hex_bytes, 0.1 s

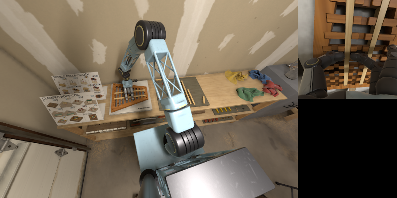R -210 872 659, 2 100 -9, 14 -9 -99, 15, tips 0 -20 158, 30 118 163, 0 18 160, -30 118 163. Base. Head -16 57. Camera 930, 0 84 54, 100 0 0

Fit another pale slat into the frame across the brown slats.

80C8097A2800800800E6C8008008008008107F480080080080080C7F7800800800800800
